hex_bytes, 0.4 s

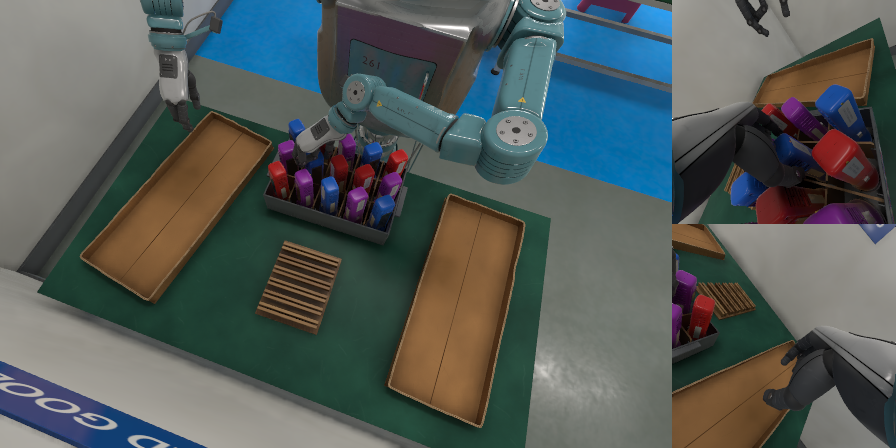R -287 611 500, -1 100 0, -8 0 -100, 30, tips 16 16 124, 15 78 125, 7 44 74. L -22 704 456, 0 100 0, 92 0 39, 32, tips 15 -14 124, 15 -79 125, 7 -44 74. Base. Camera 1642, 4 93 38, 100 -5 0

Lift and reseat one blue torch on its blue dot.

800800800800800800B088008008008008008008008008008007FF800800800800C0F7FE7BB800800842800800800800800800800
